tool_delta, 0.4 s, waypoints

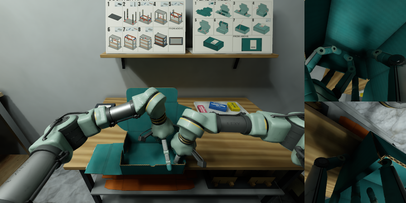R 115 490 363, -4 97 25, -100 -3 -3, 19, tips 0 -22 146, 13 9 143, -12 9 143. L 68 451 389, 28 96 7, -82 21 53, 125, tips 0 37 146, 98 -56 127, -53 -31 146. Base. Head 0 31. Camera 520, 0 52 86, 100 0 0

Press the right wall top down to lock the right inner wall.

R499500501500500500514t500498500i507503503m491503503 L504505511497506498485t500500500i499500500m508509502 B500500500 E501501
